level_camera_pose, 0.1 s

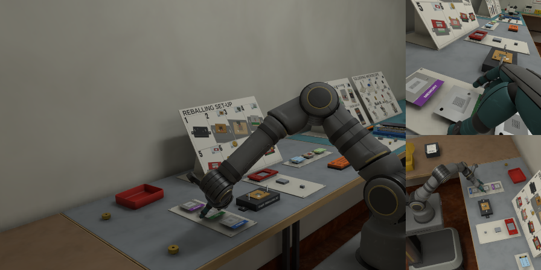R 8 463 1032, -42 78 47, 73 -2 69, 47, tips 13 -1 104, 13 80 106, 5 36 63. Base. Camera 487, -1 23 97, 100 5 0
R502616508458578547573498569047t500500500i500500500m500500500 B500500500

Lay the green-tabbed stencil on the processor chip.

R501617509457578546572498569048t500499501m499500500
